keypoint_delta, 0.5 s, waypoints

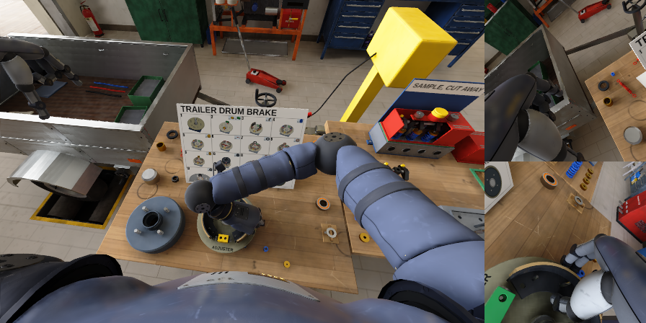R 14 573 161, 0 100 0, 99 0 -13, 27, tips 15 25 124, 24 67 125, 6 67 125, -10 42 56, -22 42 51. L -394 244 338, 0 100 0, -9 0 -100, 69, tips 15 11 123, 15 -103 125, 7 -44 74, -10 -40 68, -21 -39 60. Base. Head 4 56. Camera 1500, 0 83 56, 100 0 0

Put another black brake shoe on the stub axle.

R500493500491500500508500499t500496500i500505500m500505500r500499500l500500500 L568528481476499548510499461t500474501i500527501m500500500r500500498l501500499 B500500500
